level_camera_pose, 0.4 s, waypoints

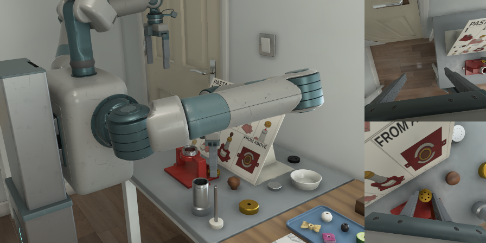R 82 623 1190, 0 100 0, -12 0 -99, 44. L -117 331 1619, 0 100 0, 55 0 -84, 128. Base. Camera 651, -1 35 94, 100 4 0
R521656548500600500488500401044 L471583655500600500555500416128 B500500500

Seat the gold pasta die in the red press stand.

R521650548500600500488500401034
